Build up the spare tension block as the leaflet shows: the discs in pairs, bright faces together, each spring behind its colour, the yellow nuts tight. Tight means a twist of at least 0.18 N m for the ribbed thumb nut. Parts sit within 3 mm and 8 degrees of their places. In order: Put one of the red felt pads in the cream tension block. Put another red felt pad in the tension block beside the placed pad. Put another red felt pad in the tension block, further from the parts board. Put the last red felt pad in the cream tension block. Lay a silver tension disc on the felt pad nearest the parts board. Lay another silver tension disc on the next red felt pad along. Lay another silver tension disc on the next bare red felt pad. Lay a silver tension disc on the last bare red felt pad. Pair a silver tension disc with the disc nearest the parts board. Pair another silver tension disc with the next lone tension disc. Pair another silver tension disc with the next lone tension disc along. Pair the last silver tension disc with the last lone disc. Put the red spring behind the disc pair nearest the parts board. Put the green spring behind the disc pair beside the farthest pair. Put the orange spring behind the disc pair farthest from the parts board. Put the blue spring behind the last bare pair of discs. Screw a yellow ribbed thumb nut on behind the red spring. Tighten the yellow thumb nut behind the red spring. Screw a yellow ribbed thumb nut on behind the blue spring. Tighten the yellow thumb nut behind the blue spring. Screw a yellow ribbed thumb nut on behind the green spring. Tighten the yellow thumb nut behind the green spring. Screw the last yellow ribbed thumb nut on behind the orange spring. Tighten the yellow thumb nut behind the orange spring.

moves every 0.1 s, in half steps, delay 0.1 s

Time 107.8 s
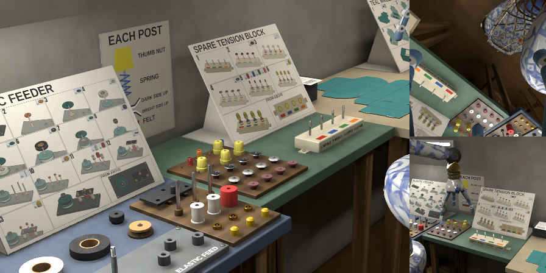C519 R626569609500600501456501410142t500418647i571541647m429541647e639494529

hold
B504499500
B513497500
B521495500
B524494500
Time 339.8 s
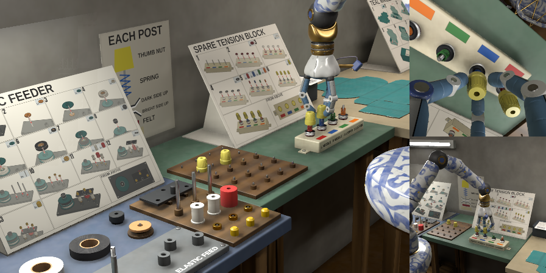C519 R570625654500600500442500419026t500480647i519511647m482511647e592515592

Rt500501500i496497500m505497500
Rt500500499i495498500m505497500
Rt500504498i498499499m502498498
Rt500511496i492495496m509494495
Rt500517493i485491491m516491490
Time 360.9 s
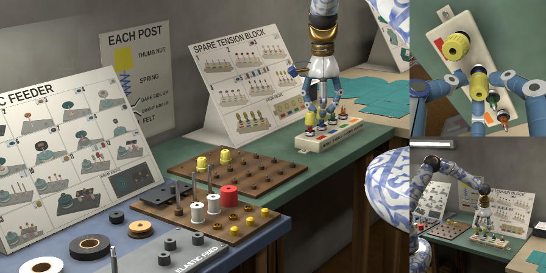C519 R570625654500600500490500599033t500476646i521512646m479512647e574521584

R502500500498390500500
R500500500500390500500
R500498500500390500500
R500498500500390500500
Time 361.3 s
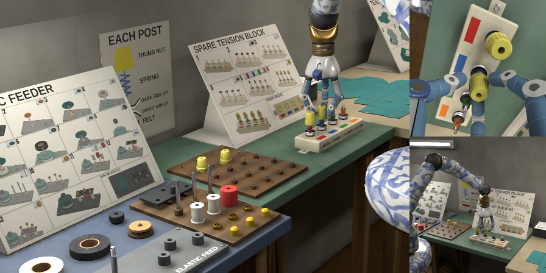C519 R571625654500600500420500559033t500476646i521512646m479512647e581518587

R500500500498388502500e525492511
R500500498498388500500
R498502498500390500500i503500501
R500500500500390500500
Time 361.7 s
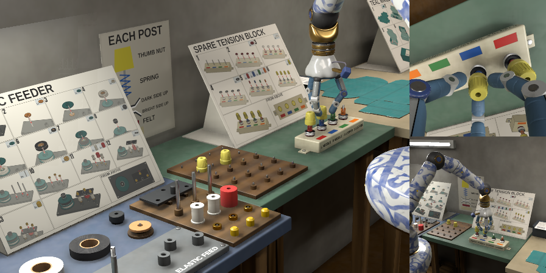C519 R571625654500600500402500480032t500476646i521512646m479512647e586516589

R502500500500388500500
R500500500498398502500
R500500500498436500500
R500498500500478500500
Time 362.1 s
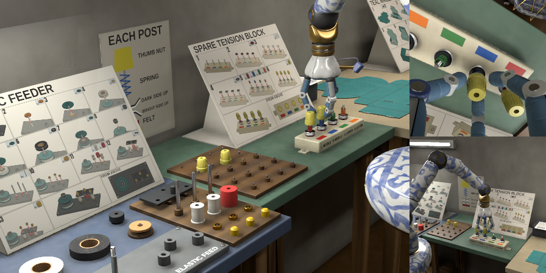C519 R571625654500600500444500417033t500476646i521512647m479512647e592516592

hold
R500500500
Rt500502500i497499500m502498500
Rt500504500i496498500m504497500
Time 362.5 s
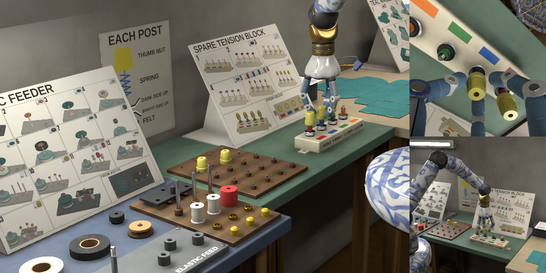C519 R571625654500600500447500415033t500476646i521512647m479512647e592515592

Ri495497500
Rt500504500i496497500m504497500
Rt500504500i495497500m504497500
Rt500504501i495497500m501500500
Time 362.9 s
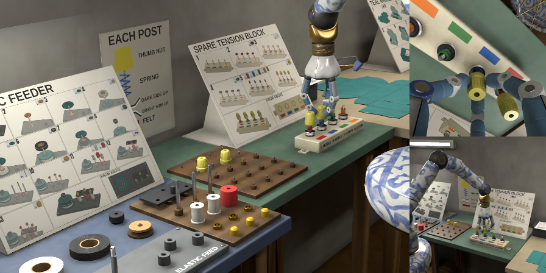C519 R571625654500600500447500415023t500480646i517509647m483510647e592515592

Rt500499500i495497500m500500499
Rt500503498i496498497m506497497
Rt500509495i489494493m514492493
Rt500513494i486492491m517490491
R500498500500508500500m515490492
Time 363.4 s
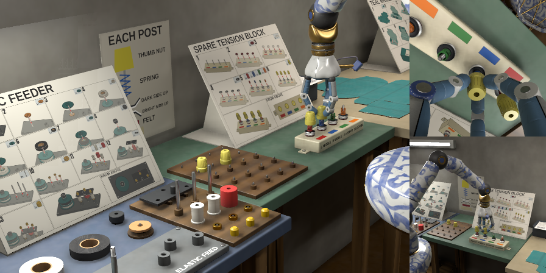C519 R571626654500600500447500415019t500481646i514508646m484509646e592515592

R500498500500544500500t500511495
R502498500500584500500e473504487
R502498498500602500500t500512495i485492492m515490492
R502498498500604498500t500513494i484490490m517488490
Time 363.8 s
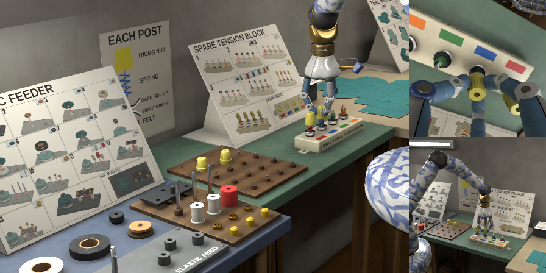C519 R570626654500600500417500444019t500482646i514508646m485509646e588516590

R502498500500606498500t500515493i482489489m519487488
R502498498502606498500i482488488m521486487
R502498498502604498500
R502498498500604500500
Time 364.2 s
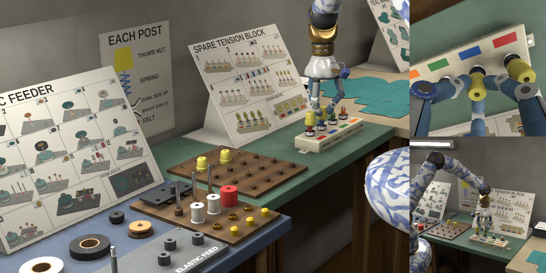C519 R570626654500600501402500521018t500483646i513508646m485510646e582518587

R502498498500604500500
R504498498500604500500e467514488
R502498496500606500500
R502498496500604500500i481488488m519485488
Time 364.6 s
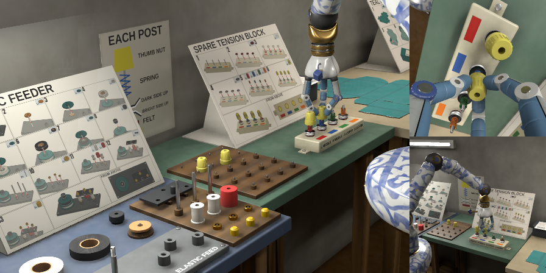C519 R570626654500600500446500584018t500483646i514508646m485510646e576521585

R502498496500606500500
R502498496500604498500
R502498496500604498500
R500498496500604500500e469522488
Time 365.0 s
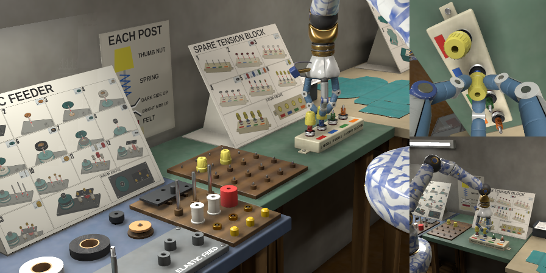C519 R570626655500600501521499598018t500483646i514508646m486510646e570524583

R500498496500606500500
R500498496500606500500
R500498496500606500500i479490487m517484488
R500498498500606500500e471526491
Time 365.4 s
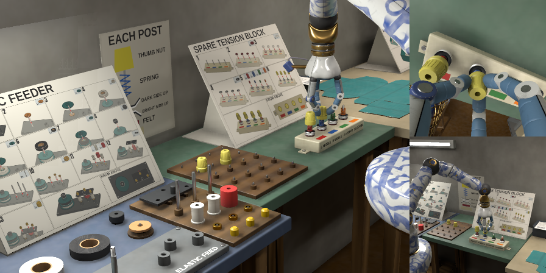C519 R571626654500600500585500553018t500482646i516507646m487510646e564529581

R498498498500604500500
R498498500500604500500t500513494i479495489m511485491
R500498500500606500500t500511495i479498491m508485493
R500498498500606500500t500512494i477500490m509481491e475530491
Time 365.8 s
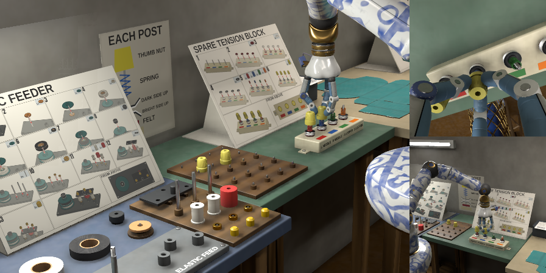C519 R570626654500600500597500477018t500483646i517502646m489512646e558534579

R500498498500606498500t500514493i475500488m511479489
R500498498500598498500i474501487m512478488
R500498498500560500500i474502487m511477488
R500498498500522500500i473504488m510476488
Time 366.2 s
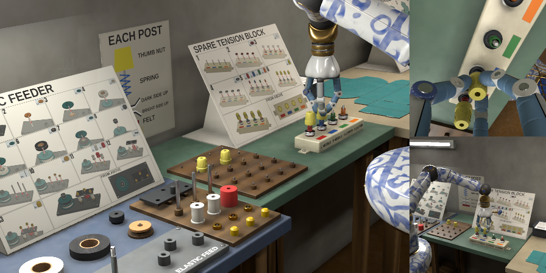C519 R571626654500600500558500418017t500483646i517501646m489513646e555540578

R500498498500506500500
Rt501515493i473506488m510474488
Rt501511495i479502491m510482491
R500496498t500504499i494500498m503494498
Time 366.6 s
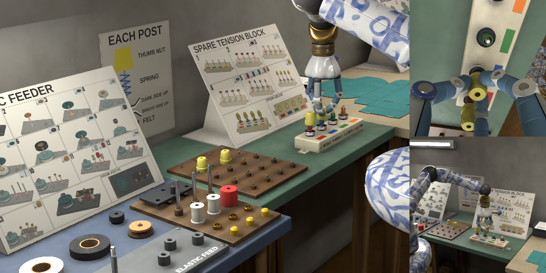C519 R571626654500600500554500416017t500483646i516501646m489513646e554540578

R500494498t500499500i501500500m499500500
R500490498t500499500i501501500m498500500
R500486500t500498500i501502500m498500500
R500480500500498500500t500498499i501502499m498501499
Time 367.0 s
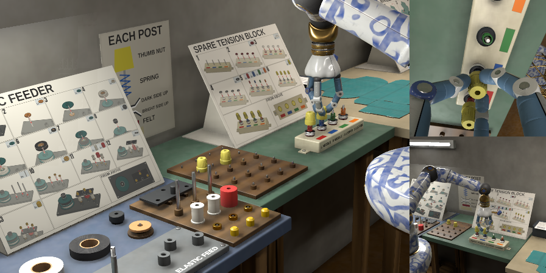C519 R570625654500600500554500416022t500481647i520501646m488514646e555539578

R500474498500492500500t500494500i504506500m493502500
R494466495500482500500i505508500m492501500
R485464490500468500500i503509501m493499501
R470474481500444500500t500499500i500507500e501478474
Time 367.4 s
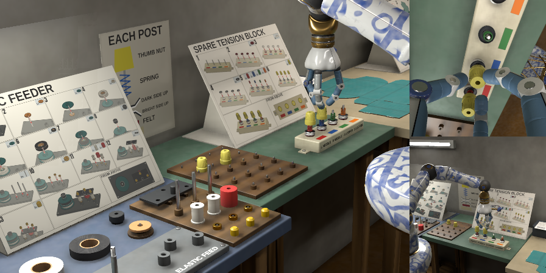C519 R570618654500600500562500421032t500475646i523507646m482515646e556534575

R453484471500424500500i499504500m498498500
R445496466498410500500i499502500
R444504465498400500500m499499500
R442506465500396500500
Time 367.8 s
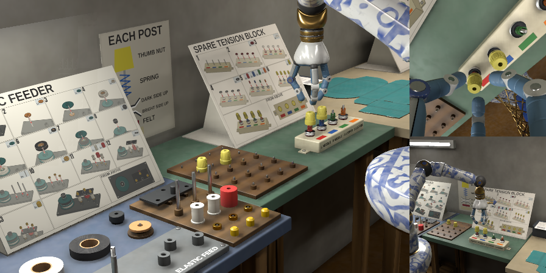C519 R559616647500600500595500470034t500475646i522512646m479513646e557529569

R442508463500396500500e505482472
R442508463500398500500e502486478
R442508463498398500500e506484483
R444508463498398500500e508484487
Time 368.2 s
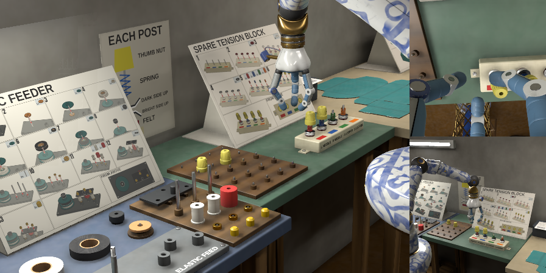C519 R546618639500600500588499547034t500475646i522513646m478512646e558525564

R442510463498398502500e507488489
R442510463498396502500
R442508465500398502500
R444508465500398500500
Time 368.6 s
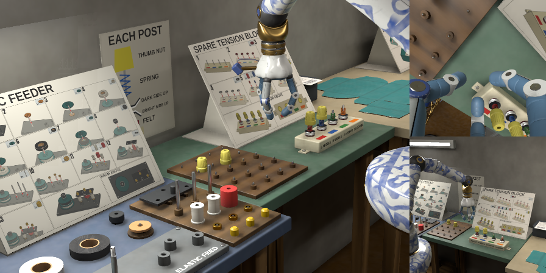C519 R534620631500600500529500596034t500475646i522513646m478512646e560523562

R444508463500398500500
R442508463498398502500
R442508463498396502500e496506500
R440510465498398500500e492510499
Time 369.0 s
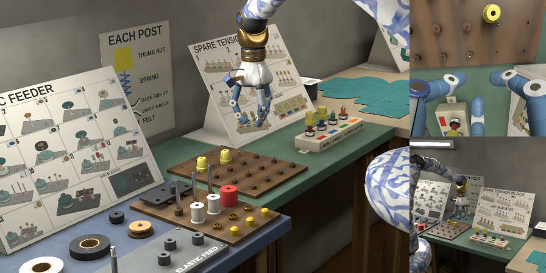C519 R521622623500600500454500589034t500475646i522513646m478512646e560523561

R440512463500402500500e492510503
R444516465500424500500e490512503
R451520468498448502500e484518500
R468526478498472502500e484518500
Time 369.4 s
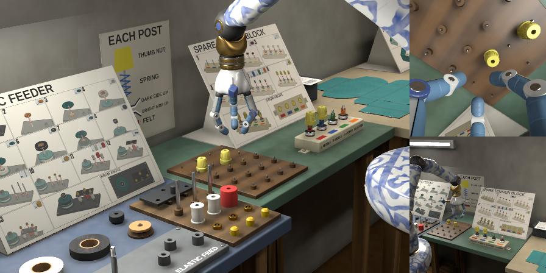C519 R508625615501600500410500543034t500475646i522513646m478512646e557526562

R483530490e488516501
R494526497e492512503
R498518500500500500500e496508502
R502508500
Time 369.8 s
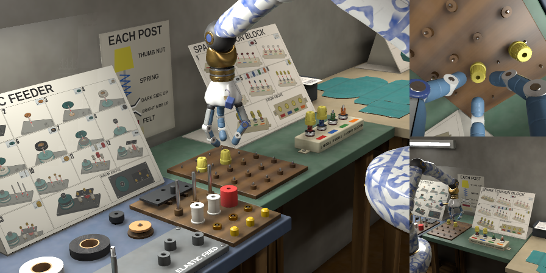C519 R505630613500600500406500535034t500475646i522513646m478512646e555529562

hold
hold
hold
R500504500
R500510500
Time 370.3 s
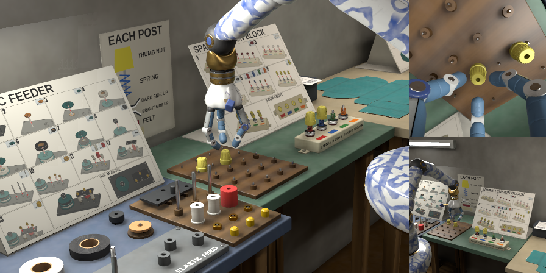C519 R505631613500600500406500535034t500475646i522513646m478512646e554529562

R500518500
R500524500
R500524500
R500520500
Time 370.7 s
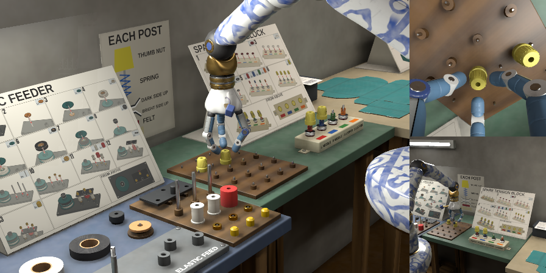C519 R505636613500600500406500535034t500475646i522513646m478512646e553531563

R500514500
R500508500
R500504500
hold
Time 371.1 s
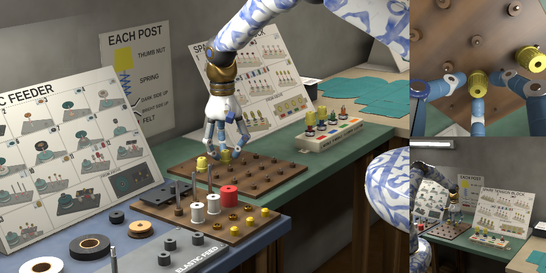C519 R505638613500600500406500535034t500475646i522513646m478512646e553532564

hold
hold
Rt500504500i496498500m504498500
hold
Rt500504500m504498500
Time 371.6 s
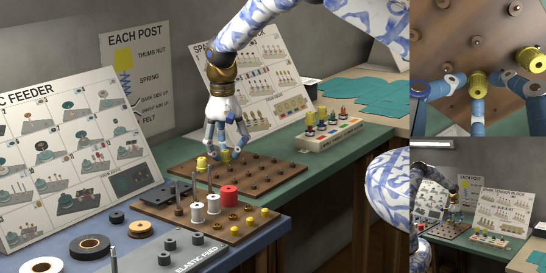C519 R505639613500600500406500535029t500478646i520511646m481511647e553532564

Rt500504500i496498500m504498500
Rt500504500i496498500m504498500
Rt500504500i496498500m504498500
Rt500502500i496498500m504497500
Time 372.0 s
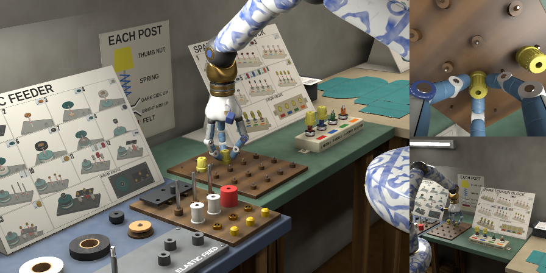C519 R505638613500600500406500535021t500482647i517510647m484509647e553532564

Rt500502499i496498498m504498498
Rt500507497i491495495m509495495
Rt500511495i487492492m513492492
R500496500
R500488500
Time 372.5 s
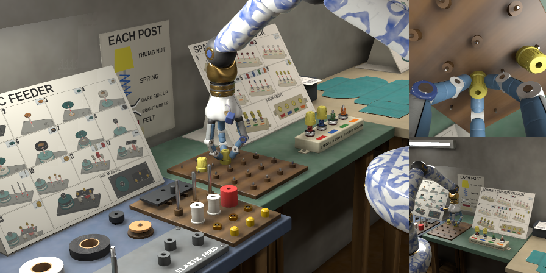C519 R505638613500600500406500535019t500482646i515509646m485508646e553532564

R500476500m512494493
R500466500t500510495
R502452500500498500500
R508440505500494500500
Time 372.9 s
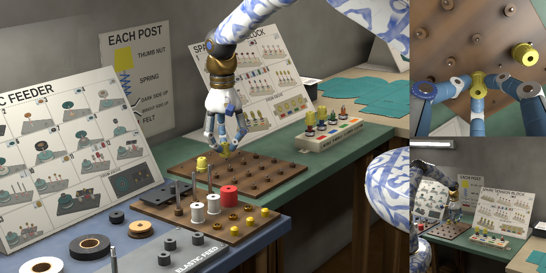C519 R505631613500600500406500535018t500483646i516509646m486508646e555529562

R524436517500484500500
R545440533500466500500
R567454546500450500500
R580470555498436500500
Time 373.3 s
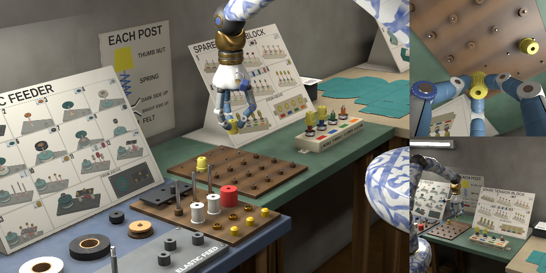C519 R514619619499600500401499512018t500483646i516509646m486508646e564520565

R588480562498428498500
R591486565500428498500e546478537
R592488563500428500500e546482535
R590486562500426500500
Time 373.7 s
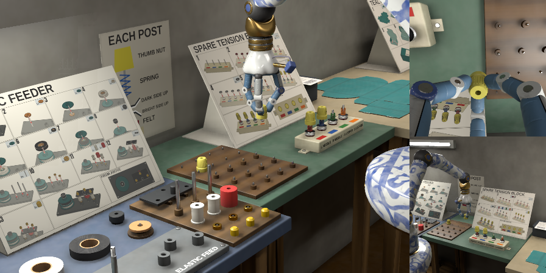C519 R534615633499600500409499459018t500483646i516509646m486508646e575514574

R590486562500426498500m512495494
R590486562500428498500
R589486564500426500500
R589486564498426500500
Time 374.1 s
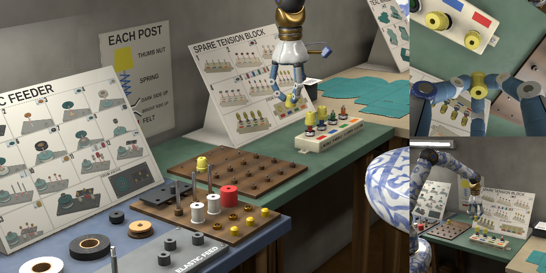C519 R553612647500600500445500417018t500483646i516509646m486509646e586512582

R588486560500430500500
R584488558500436500500
R577492553500446500500
R565498548500462500500
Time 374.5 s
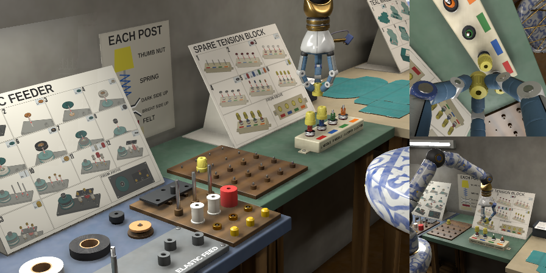C519 R572610660500600499489499401018t500483646i516509646m486509646e596513590

R549506534502478500500
R532520522
R517526512500498498500
R506522505
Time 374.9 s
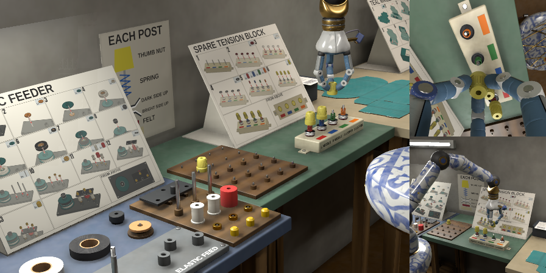C519 R580613666500600500500500400018t500483646i516509646m486509646e599516595

R500514500
R498506498502500500500
hold
hold
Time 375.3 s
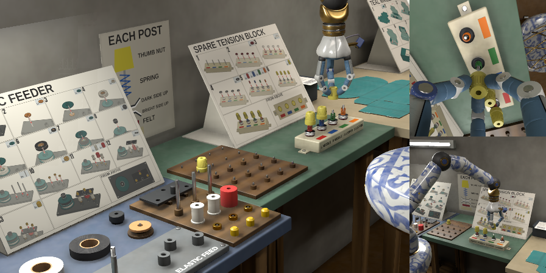C519 R579615666500600500500500400018t500483646i516509646m486509646e598516595

hold
R500504500
R502508500
R502514498
R500520498e507506511
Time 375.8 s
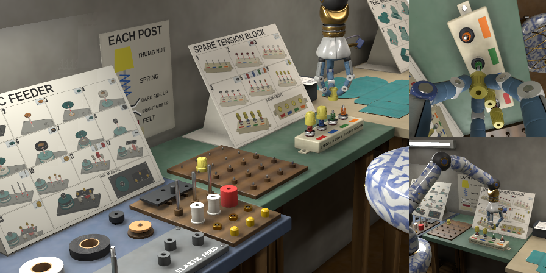C519 R580616666500600500500500400018t500483646i516509646m486509646e598517596

R500526500e511508513
R502526502
R500520500
R498512498
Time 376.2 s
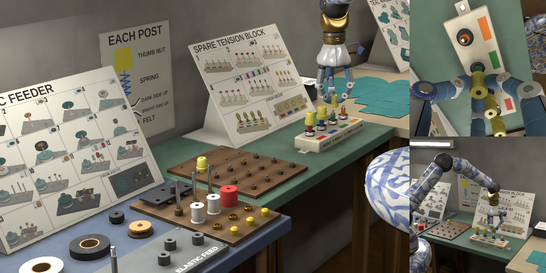C519 R580622666500600500500500400018t500483646i516509646m486509646e599518598

R500510500
R500508500
R500508500
R500506500e507502507
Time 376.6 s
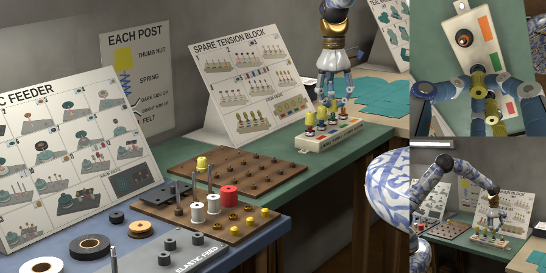C519 R580624666500600500500500400018t500483646i516509646m486509646e599519599

hold
Ri486492493m511494495
hold
hold
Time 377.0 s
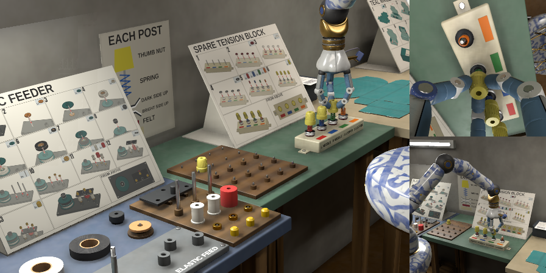C519 R580624666500600500500500400018t500483646i516509646m486509646e600519599

R500502498500546500500t500513494i482489489m516491491
R500502498500592500500t500514493i481488488m518490490
R502502498500608500500i480489488
R502502498500610500500
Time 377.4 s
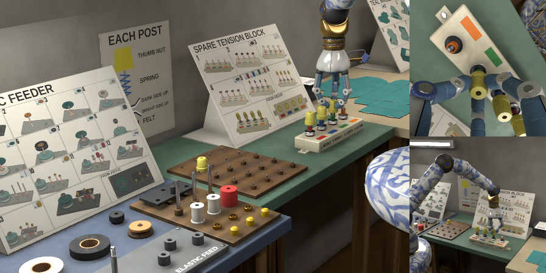C519 R580624666500600501449500414018t500483646i516509646m486508646e597519598

R502502498500610500500
R500502498500612500500
R500502496498610500500e465510490
R500502496498612498500
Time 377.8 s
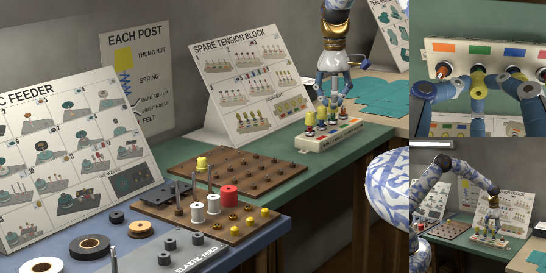C519 R580624666499600500402499480018t500483646i515509646m486508646e591520596

R500500498500610498500
R500502496500610500500
R498502496500610500500
R498500498500610500500
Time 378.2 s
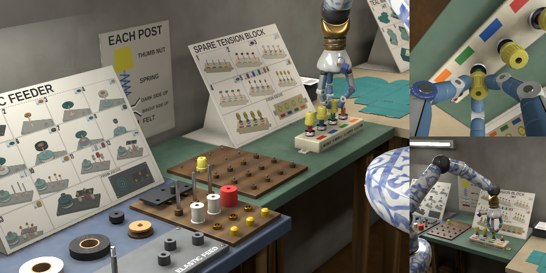C519 R580624666500600500419500558018t500484645i515509646m486508646e584522594

R498500498500610500500
R498502498500610500500
R496500498500608500500e463520492
R496500498500610500500
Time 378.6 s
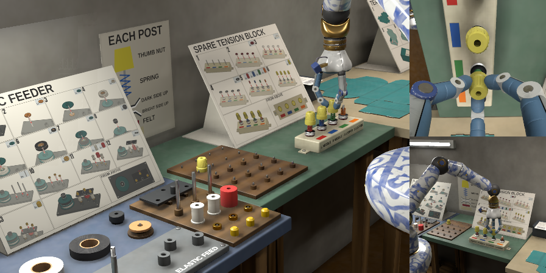C519 R580625665500600500487500599018t500484645i515509646m486508646e578525593

R496500500500610498500
R498500500500610498500
R498500500500608500500
R498500502502608500500
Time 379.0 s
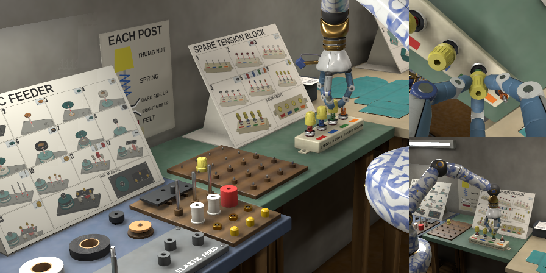C519 R580625665500600500565500576018t500484645i515509646m486508646e572530591

R498500502502608500500
R498500502500608500500e472526495
R498500502500610500500i481487488m519491489
R498500502502610498500
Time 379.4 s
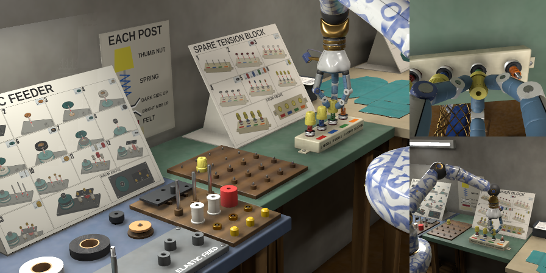C519 R580625665500600500600500505018t500484645i515509646m486508646e566535590

R500500502502610498500
R500500502500610500500e478528498
R500500502500610500500
R500500502500608500500
